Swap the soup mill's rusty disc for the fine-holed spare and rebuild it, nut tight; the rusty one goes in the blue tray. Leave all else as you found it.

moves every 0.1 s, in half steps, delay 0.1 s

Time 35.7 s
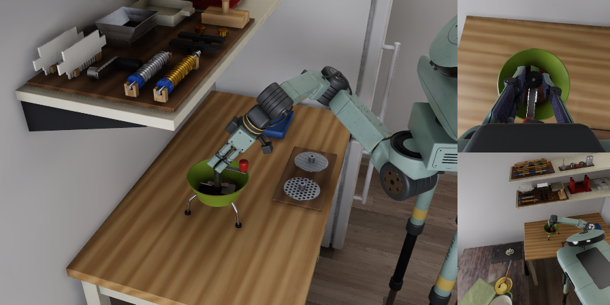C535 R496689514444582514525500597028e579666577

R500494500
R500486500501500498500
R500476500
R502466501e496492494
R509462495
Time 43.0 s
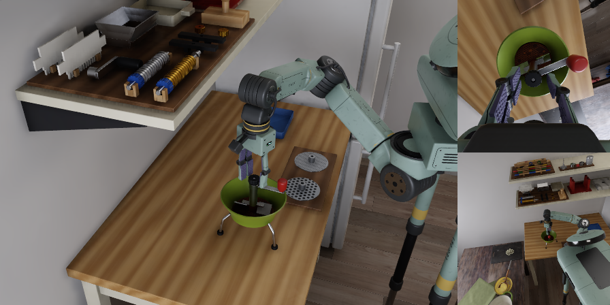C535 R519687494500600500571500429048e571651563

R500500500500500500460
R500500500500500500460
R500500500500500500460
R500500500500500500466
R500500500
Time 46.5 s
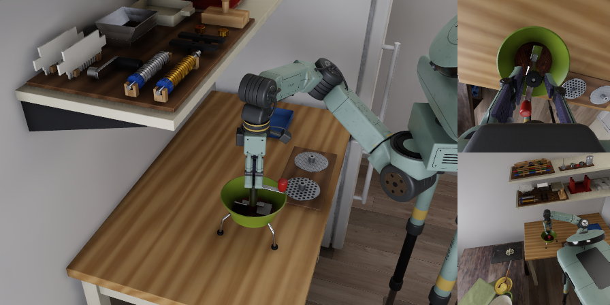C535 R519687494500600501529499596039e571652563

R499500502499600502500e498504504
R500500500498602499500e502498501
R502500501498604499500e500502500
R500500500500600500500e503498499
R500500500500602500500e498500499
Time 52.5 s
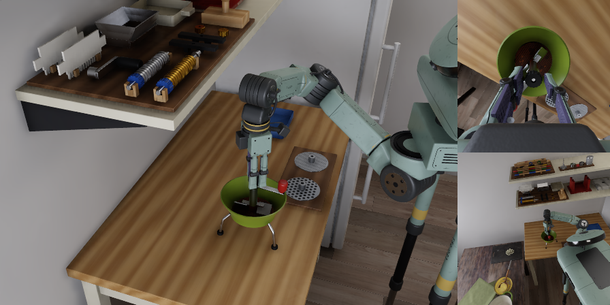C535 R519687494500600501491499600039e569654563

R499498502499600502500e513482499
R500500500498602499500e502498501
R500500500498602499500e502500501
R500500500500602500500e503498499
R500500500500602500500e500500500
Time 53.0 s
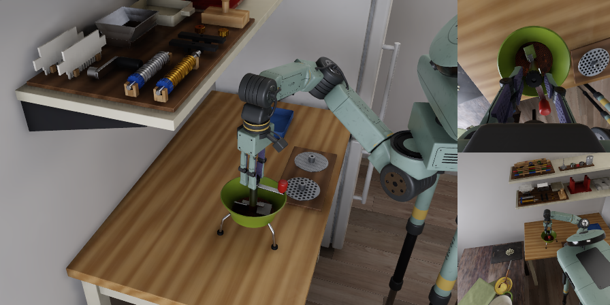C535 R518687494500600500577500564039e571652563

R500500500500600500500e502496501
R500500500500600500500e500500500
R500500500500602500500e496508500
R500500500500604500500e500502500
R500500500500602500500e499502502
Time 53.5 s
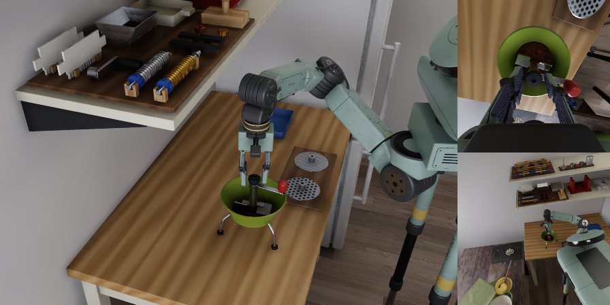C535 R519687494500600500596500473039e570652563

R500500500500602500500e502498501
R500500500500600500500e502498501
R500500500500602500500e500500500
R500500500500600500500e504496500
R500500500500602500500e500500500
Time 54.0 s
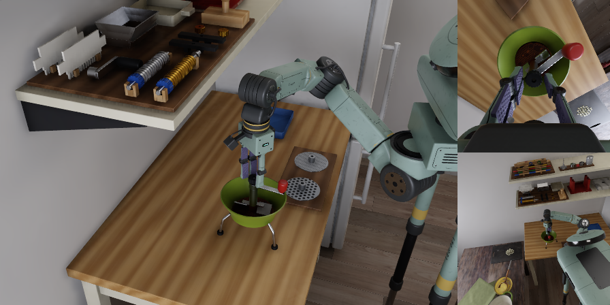C535 R519687494500600500533500406039e571652563

R500498500499602502500e495508502
R500500500500600500500e500500500
R500502500500600500500e498502499
R500500500500602500500e500498500
R500500500500600500500e501496498
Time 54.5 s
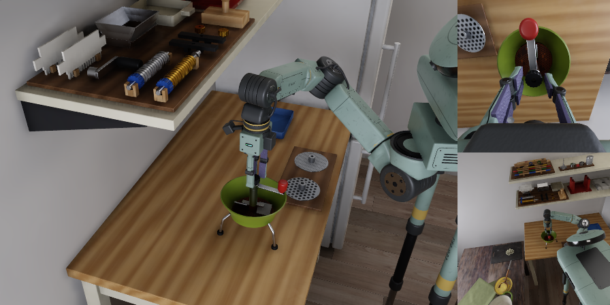C535 R519687494500600500441500420039e570652563

R500500500500600500500e500500500
R500500500500604500500e504496500
R500500500500596500461
R500500500500560500500
R500498500500522500500
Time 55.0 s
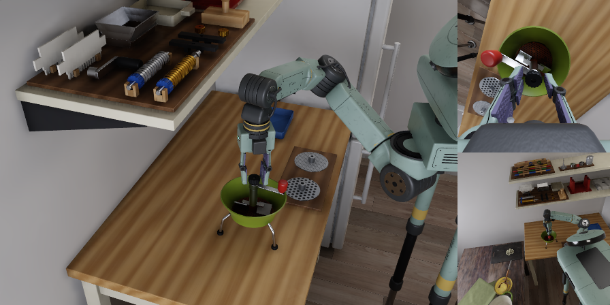C535 R519687494500600500400500497036e573648562

R500500500500506500500
hold
hold
hold
hold
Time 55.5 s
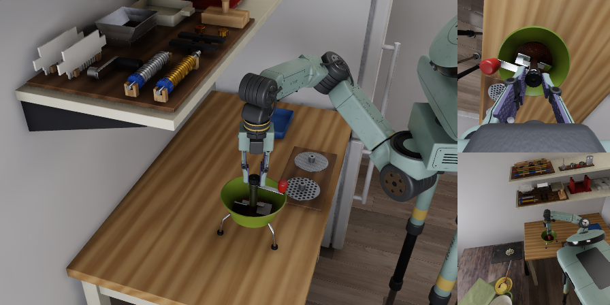C535 R519687494500600500400500503028e573648562

R500500500500454500500
R500500500500408500500e468546508
R500500500500392500500
R500500500500392500500
R500500500500390500500
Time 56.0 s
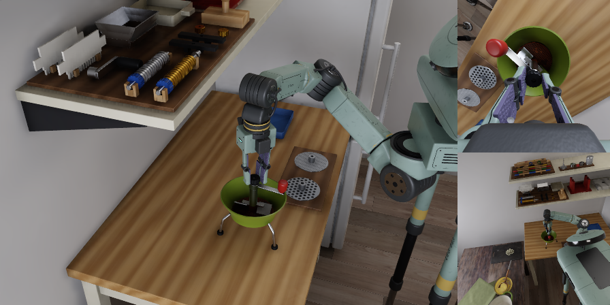C535 R519687494500600500419500442028e567658563

R500500500500390500500e485522500
R500500500500392500500e498502499
R500500500500390500500e498502499
R500500500500392500500e500500500
R500502500500392500500e504492500
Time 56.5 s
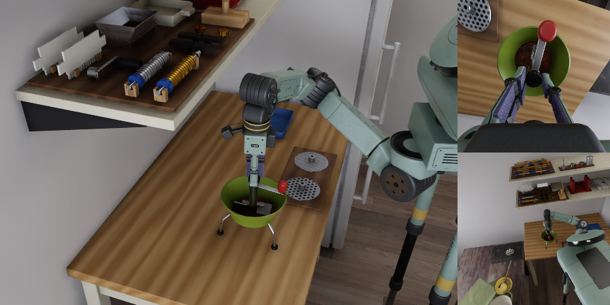C535 R519687494500600500509500400028e565661564

R500502500502390501500e501496498
R500502500502392501500e501498498
R500502500500390500500e498502499
R500502500502392501500e498500499
R500502500502390501500e500498500
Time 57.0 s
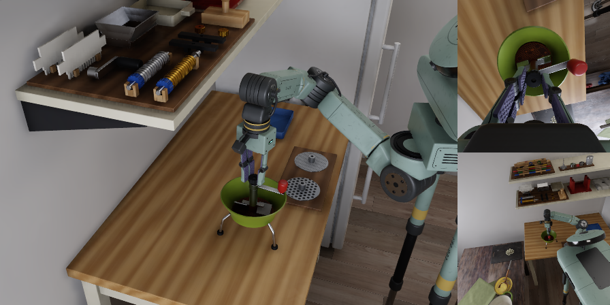C535 R519687494500600500590500457028e565660564

R500502500500392500500e498504499
R500502500500394500500e500500500
R500502500502390501500e498502499
R500502500500388500500e500500500
R500502500500392500500e502498501
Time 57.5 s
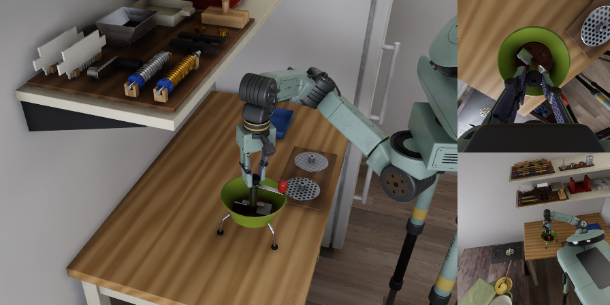C535 R519687494500600500583500555028e565661563

R500502500500392500500e497504501
R500502500500392500500e500502500
R500502500500390500500e506494501
R500502500500390500500e500500500
R500502500500392500500e489514500
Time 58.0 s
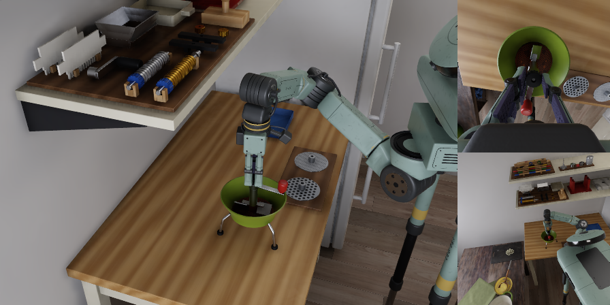C535 R519687494500600500496500600028e565660563

R500502500500396500500e494508499
R500502500500426500500
R500502500500462500511
hold
R500502500500506500500
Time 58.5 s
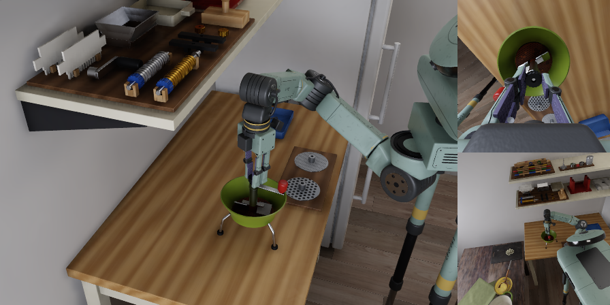C535 R519687494500600500434500575031e563663563

R500500500500546500500
R500500500500582500500e526460500
R500500500500598500500
R500498500500600500500
R500500500500602500500e520472498
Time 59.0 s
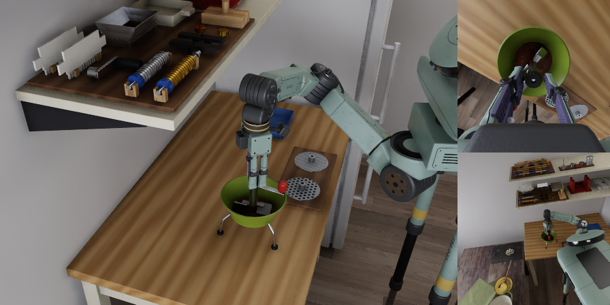C535 R519687494500600500490500600039e569654563

R500500500500600500500e512484498
R500500500500600500500e502498501
R500500500499600502500e502498501
R500500500499602502500e501500503
R500500500500604500500e495508502
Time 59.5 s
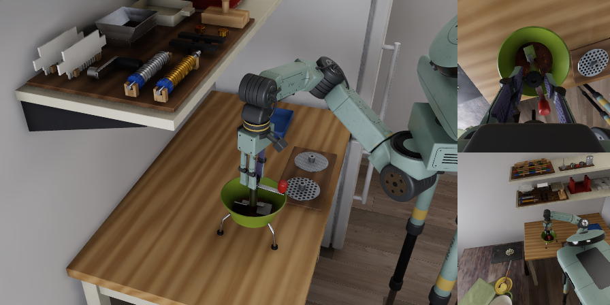C535 R519687494500600501576500564039e571652563

R500500500498600499500e497504501
R500500500498602499500e502500501
R500500500500602500500e500500500
R500500500500602500500e503496499
R500500500500604500500e500500500
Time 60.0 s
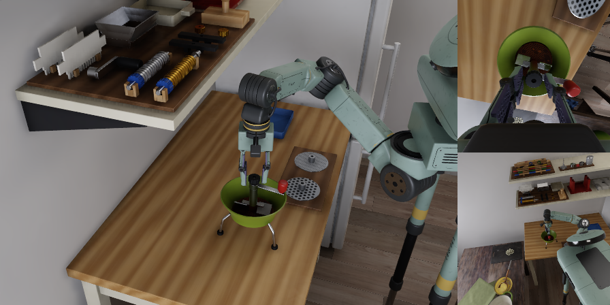C535 R519687494500600500597500474039e571652563

R500500500500602500500e503498499
R500500500500600500500e502498501
R500500500500600500500e495508502
R500500500500602500500e497502501
R500500500500602500500e500500500
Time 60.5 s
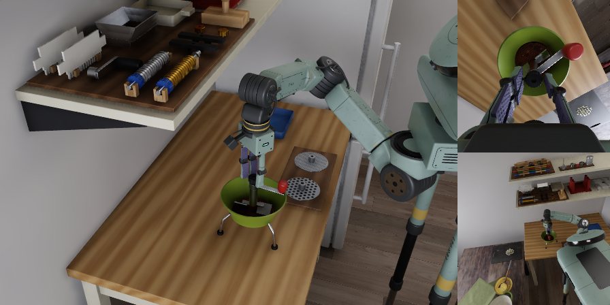C535 R519687494500600500534500406039e570652563

R500500500500604500500e500500500
R500500500500600500500e504496500
R500500500500602500500e500500500
R500500500500602500500e503496499
R500500500500602500500e500500500
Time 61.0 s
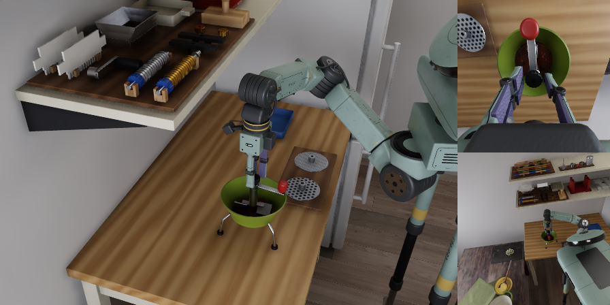C535 R519687494500600500441500419039e571652563

R500500500500602500500e495508502
R500500500500604500500e503494499
R500500500500594500461e512484497
R500500500500560500500
R500500500500524500500e500498500
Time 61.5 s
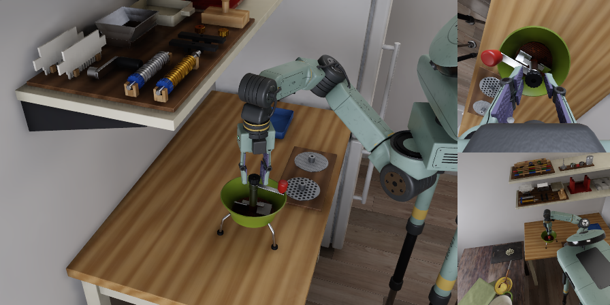C535 R519687494500600500400500497036e572650563

hold
hold
hold
hold
hold
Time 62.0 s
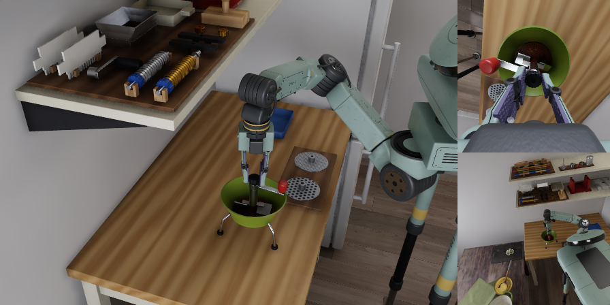C535 R519687494500600500400500502028e572650563

R500500500500454500500
R500500500500408500500
R500500500500394500500
R500500500500394500500
R500500500500390500500e483526499
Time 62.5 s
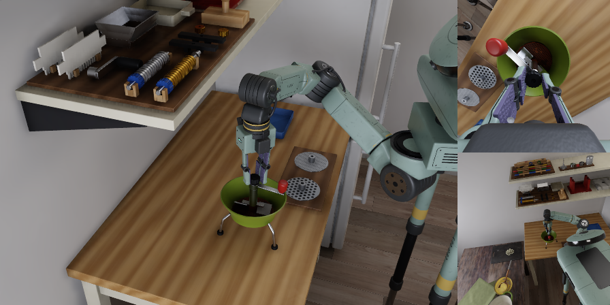C535 R518687494500600500419500442028e566659564

R500500500500390500500e492514499
R500500500500392500500e497506501
R500500500500392500500e502498501
R500500500500392500500e499504502
R500500500500390500500e500500500
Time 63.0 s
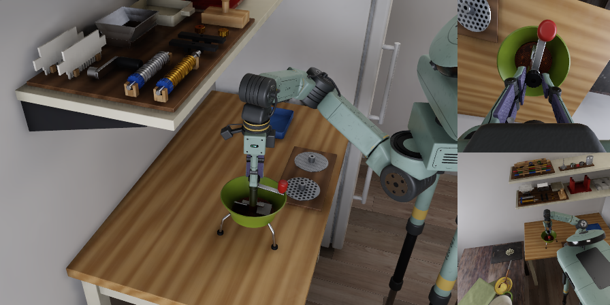C535 R519687494500600500509500400028e564661563

R500500500500392500500e501502503
R499500502500390500500e500500500
R499500502500392500500e506492501
R499500502500390500500e502498501
R500500500502392501500e498500499
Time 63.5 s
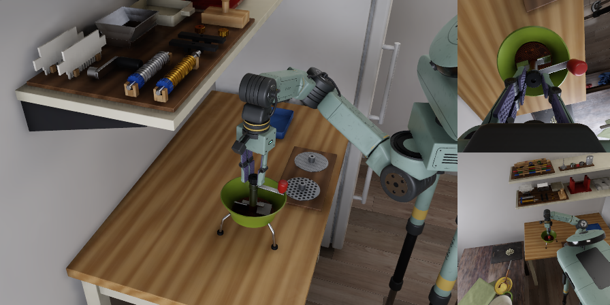C535 R519687494500600500590500456028e565660563

R500500500500392500500e502498501
R499500502500392500500e498504499
R499500502502390501500e500500500
R498500499500392500500e498500499
R498500499500392500500e500500500
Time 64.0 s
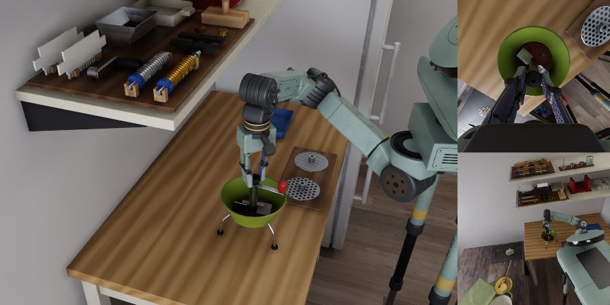C535 R519687494500600500583500555028e565661563

R498502499500392500500e502498501
R498502499500390500500e497506501
R498502499500392500500e500500500
R498502499500390500500e500502500
R498502499500394500500e500502500
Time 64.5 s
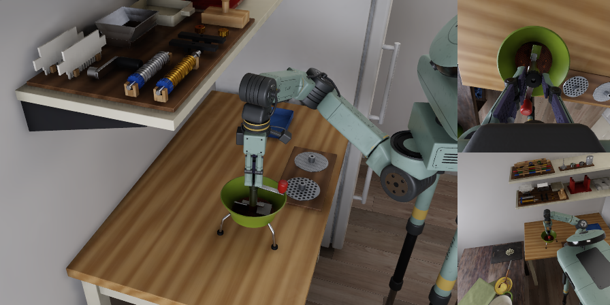C535 R519687494500600500495500600028e565661563

R498502499500398500500
R500502500500426500500
R500500500500460500500
R501496498500484500500
R501492498
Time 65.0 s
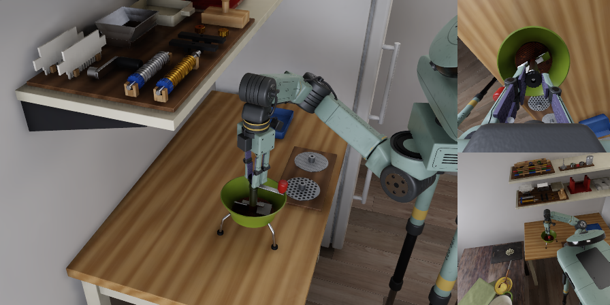C535 R519687494500600500434500575028e562665563

R500492500
hold
R500500500
hold
R500498500
R500490500
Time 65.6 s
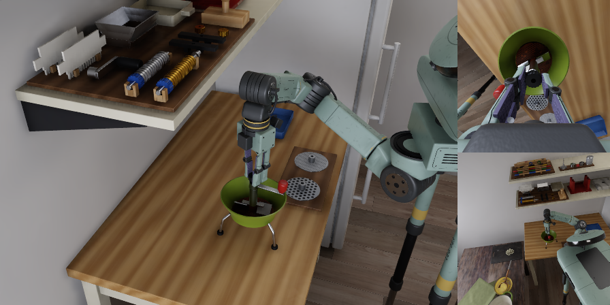C535 R519686494500600500434500575028e562664563

R503478503e507482499
R512474518500506500500
R522478535500512500500
R534490558500522500500
R543500577500532500500e569500558
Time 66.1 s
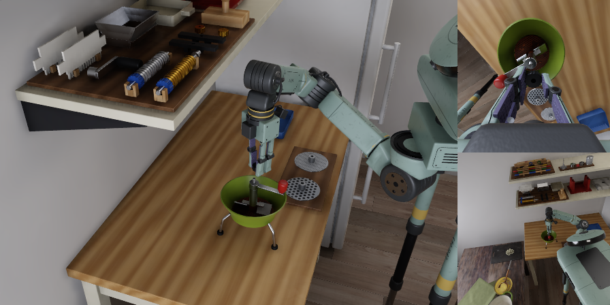C535 R523681501500600500441500581028e569661568

R546512587500536500500e598484561
R542524585501538498500e597492557
R531544581501538498500e581516550
R513562571501536498500e560532543
R499574558501536498500e547530533
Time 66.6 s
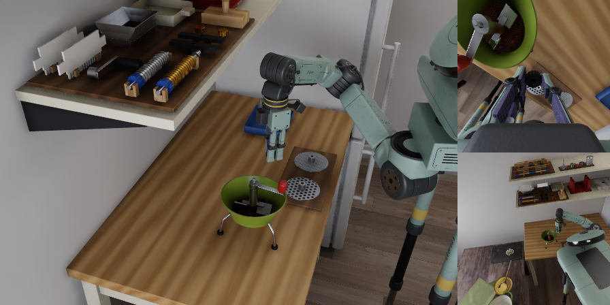C535 R532690524500600500473500596028e591664583

R490582550500538500500e551508522
R482588542500538500500e541504515
R480590537500536500500e524518515
R478592530501536503500
R482588527501534503500
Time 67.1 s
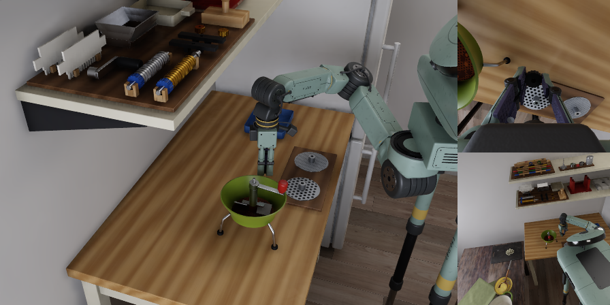C535 R528715535500600500508500600028e600669587

R487576520499524502500
R492562514500512500500
R495540507500504500500
R497524501
R499512502
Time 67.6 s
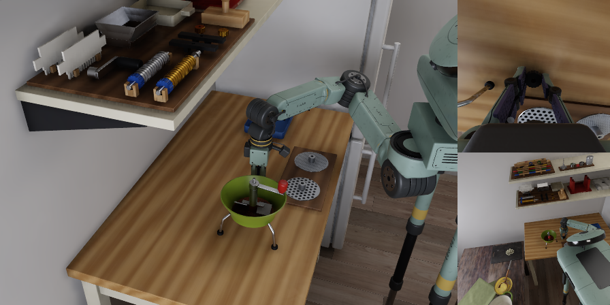C535 R526729538500600500520500598028e600675590

hold
hold
hold
R501500498500500500516
hold
R500500500
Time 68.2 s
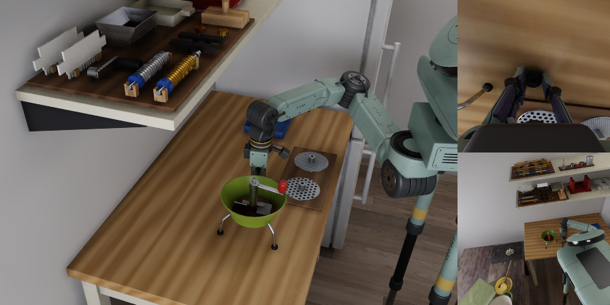C535 R526730538500600500520500598032e600676590

hold
hold
hold
R500490500
R500474500
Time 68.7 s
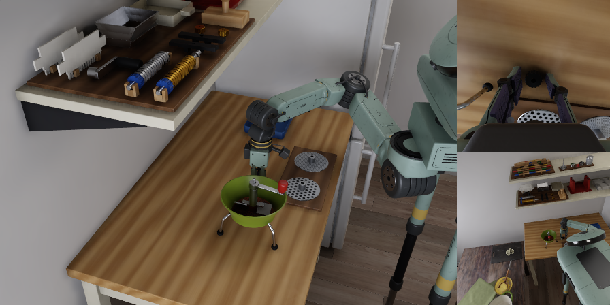C535 R526730538500600500520500598044e600675590

R502456494500502500500
R507440488
R512426481500502500500
R518418473500504500500
R520414467500506500500
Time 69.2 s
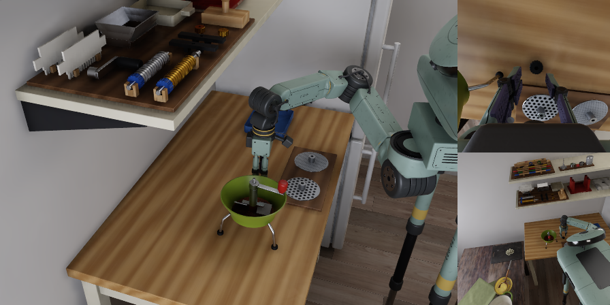C535 R528714535499600500522500598044e600667587

R521412466501506498500e501444477
R518416462501504498500
R513416454500504500500
R504422445500506500500
R493432436e453464462
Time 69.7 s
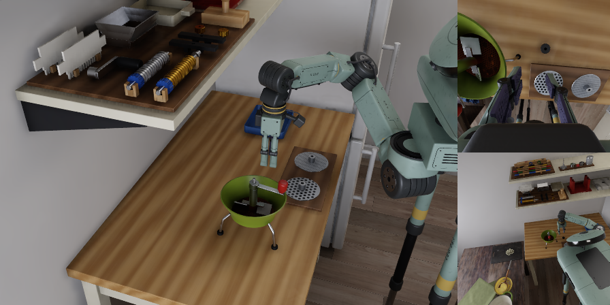C535 R532690524499600500527500596044e598653579

R477446427500504500500e433478458
R465462420500506500500e424480450
R457476418498506499500e415494449
R454486419498504499500e419498446
R457498432500504500500
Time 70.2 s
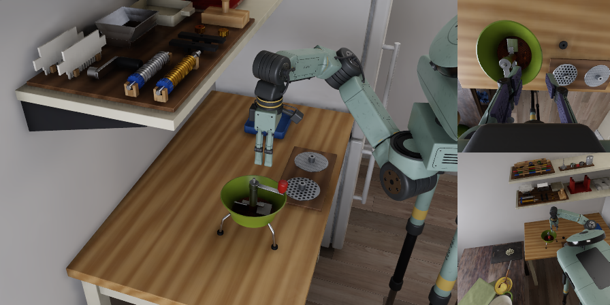C535 R524679503500600500531500595044e577649566

R471506451e458502467
R484510471e470514485
hold
hold
hold
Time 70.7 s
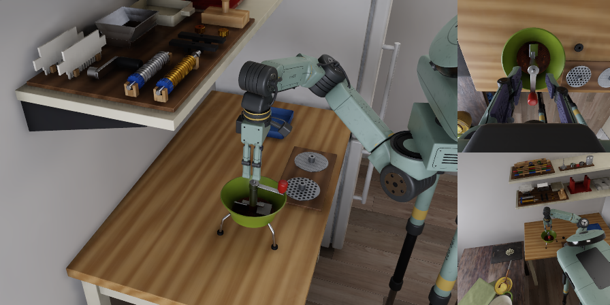C535 R519680494500600500533499595044e570650561

R500500500
R500508500
R500522500
R500536500
R500546500
